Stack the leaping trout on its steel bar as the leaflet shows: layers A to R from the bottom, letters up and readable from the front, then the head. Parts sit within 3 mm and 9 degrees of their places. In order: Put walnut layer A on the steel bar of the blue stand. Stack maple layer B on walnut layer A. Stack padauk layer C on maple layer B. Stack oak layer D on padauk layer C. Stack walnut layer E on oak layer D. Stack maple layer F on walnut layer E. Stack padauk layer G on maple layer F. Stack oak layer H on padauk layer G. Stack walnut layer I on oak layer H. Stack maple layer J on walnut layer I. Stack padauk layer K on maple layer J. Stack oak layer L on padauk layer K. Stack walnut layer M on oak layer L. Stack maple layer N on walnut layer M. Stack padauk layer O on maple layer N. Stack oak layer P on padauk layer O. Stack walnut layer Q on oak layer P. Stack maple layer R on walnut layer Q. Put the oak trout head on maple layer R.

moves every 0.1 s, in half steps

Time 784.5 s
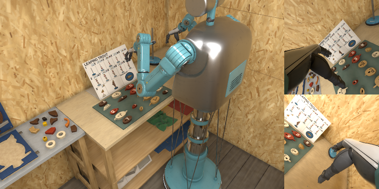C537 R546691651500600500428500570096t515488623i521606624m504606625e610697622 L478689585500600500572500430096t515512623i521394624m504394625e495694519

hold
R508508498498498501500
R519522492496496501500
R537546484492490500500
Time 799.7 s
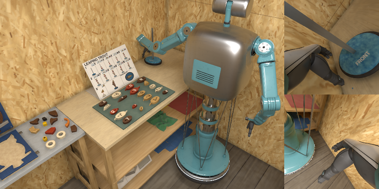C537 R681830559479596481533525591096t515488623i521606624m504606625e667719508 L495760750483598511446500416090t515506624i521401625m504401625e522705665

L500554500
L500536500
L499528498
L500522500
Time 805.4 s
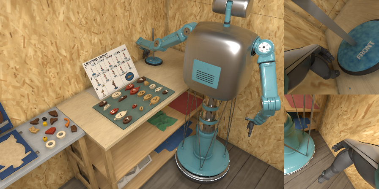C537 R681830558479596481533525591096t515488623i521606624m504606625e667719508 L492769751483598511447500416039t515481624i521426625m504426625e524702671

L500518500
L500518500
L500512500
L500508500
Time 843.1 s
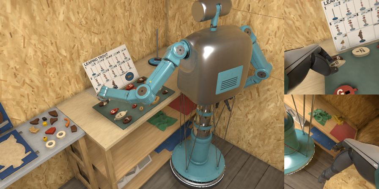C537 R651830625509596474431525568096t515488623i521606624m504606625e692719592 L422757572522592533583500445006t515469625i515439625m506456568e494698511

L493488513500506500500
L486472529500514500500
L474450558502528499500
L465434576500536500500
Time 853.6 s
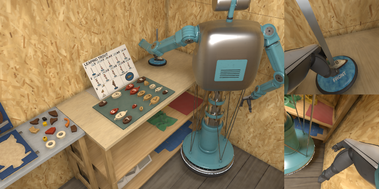C537 R697830623495596473469525592096t515488623i521606624m504606625e718719576 L520761733539591487468500405018t516477625i516430626m506457571e518701654

Lm500500502e514510504
Lm500500502e521516506
Lm500500502e521516508
Le519514509
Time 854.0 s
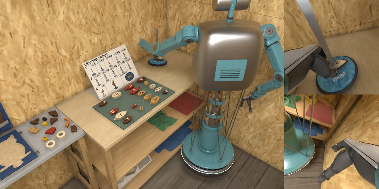C537 R697830624495596473469525592096t515488623i521606624m504606625e718719576 L520761733539591487468500405018t515477624i516429626m507457573e521704655

Lm500499502e519512509
hold
hold
hold
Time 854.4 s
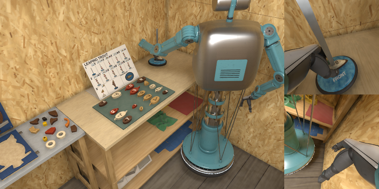C537 R697830624495596473469525592096t515488623i521606624m504606625e718719576 L520761733539591487468500405019t515477624i516429626m507456574e524705656

L494492502
L485484505
L469472509
L459464510
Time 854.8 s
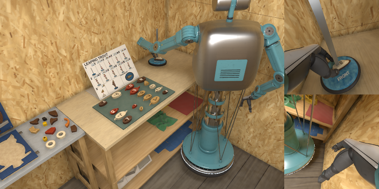C537 R697830623495596473469525592096t515488623i521606624m504606625e718719576 L516757734539591487468500405019t515477624i516429626m507456575e522702658

L455460503500498500500
L454466487500496500500
L460478460500490500500
L469490434500486500500
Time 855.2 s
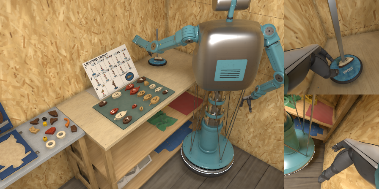C537 R697830624495596473469525592096t515488623i521606624m504606625e718719576 L507751729539591489473500404019t515477624i516429626m507456575e518699656

L475498412500484500500
L473500393499482498500e482556374
L471502379499480498500e490546367
L471504373499478498500e501536368
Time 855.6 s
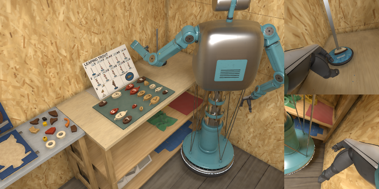C537 R697829623495596473469525592096t515488623i521606624m504606625e718719575 L501751707540591495487501401019t515477624i516429626m507456575e514711629

L471504373499478498500
L472504375499478498500
L470504375497478499500
L469504373497478499500
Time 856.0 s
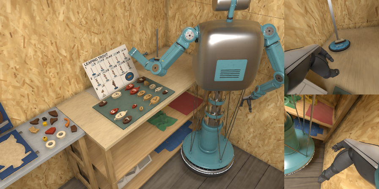C537 R697830624495596473469525592096t515488623i521606624m504606625e718719576 L495751684541591501502501400019t515477624i516429626m507456575e517715604

L471504373499478498500
L471506373499478498500
L470506375499478498500
L470504375498478501500
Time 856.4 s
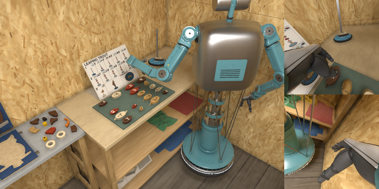C537 R697830623495596473469525592096t515488623i521606624m504606625e718719576 L487752654541591509521501402019t515477624i516429626m507456575e525715585

L472504375498478501500
L472504375499478498500
L470504377499478498500
L470504377500478500500
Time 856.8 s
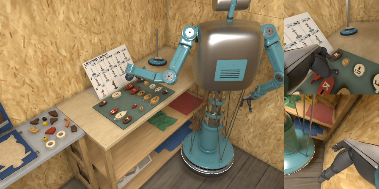C537 R697830623495596473469525592096t515488623i521606624m504606625e718719576 L482753631539591515535500406019t515477624i516429626m507456575e533712572

L470504377498478501500
L470504377497478499500
L472504377499478498500
L472502377500478500500
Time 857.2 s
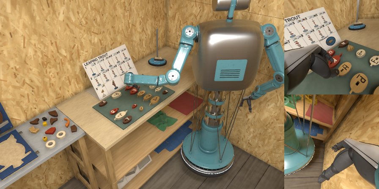C537 R697830624495596473469525592096t515488623i521606624m504606625e718719576 L475753601536591522552500414019t515477624i516429626m507456575e537708564

L471502379498480501500
L473504387498480501500
L474510397500476500500
L478520408498470501500
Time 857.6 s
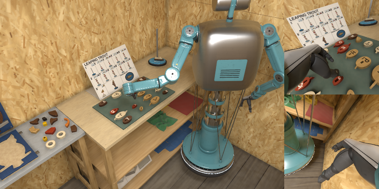C537 R697830623495596473469525592096t515488623i521606624m504606625e718719576 L469755578532590528566501424019t515477624i516429626m507456575e535702560

L483526426498468501500
L489524445498472501500
L494516466498480501500
L496508487
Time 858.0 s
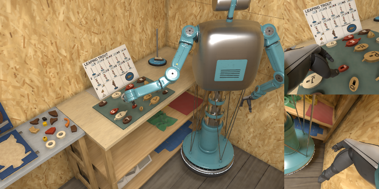C537 R697830624495596473469525592096t515488623i521606624m504606625e718719576 L466759568526591533578500437019t515477624i516429626m507456575e534701560

hold
hold
hold
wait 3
L504506505
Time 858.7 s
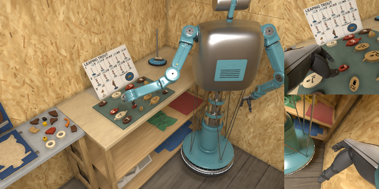C537 R697830624495596473469525592096t515488623i521606624m504606625e718719576 L466759568526591532578500437019t515477624i516429626m507456575e534701560

L509514510
L515524516
L519532519
L516534518
